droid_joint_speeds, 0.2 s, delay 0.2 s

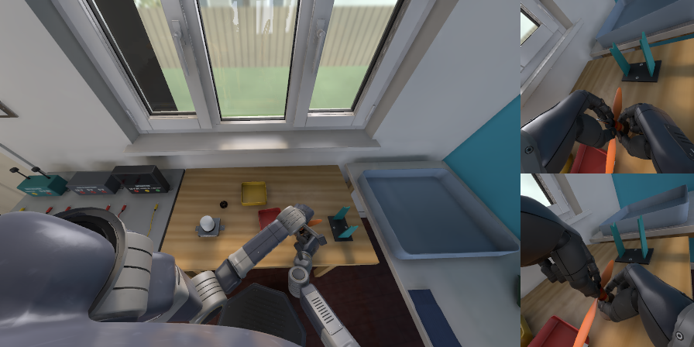R joints -29 -12 -11 74 95 45 -5, 433 -75 41, 72 45 -53, 53 -85 0, 4, tips 15 33 124, 16 59 125, 7 45 63, -10 43 56, -22 42 51. L joints -59 13 23 82 -13 -57 13, 438 -70 86, 0 0 -100, -91 42 0, 14, tips 16 -32 124, 23 -61 125, 6 -61 125, -10 -41 57, -21 -40 52. Torso joints 691. Base. Camera 105 20 787, 61 17 -78, 27 -96 0

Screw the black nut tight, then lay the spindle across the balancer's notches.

[0.00, 0.00, 0.00, 0.00, 0.00, 0.00, 0.00, 1.00, 0.000, 0.000, 0.000, 0.000, 0.000, 0.000, 0.000, 0.000, 0.000, 0.000, 0.000, 0.000, 0.000, 0.000, 0.000, 1.04, 0.41, -0.72, -0.51, 1.33, -0.68, -2.30, 1.00, -0.005, 0.003, -0.001, 0.000, 0.000, 0.000, 0.000, 0.000, 0.000, 0.000, 0.000, 0.000, -0.002, -0.004, -0.005, 0.001, 0.000, 0.000, 0.00]
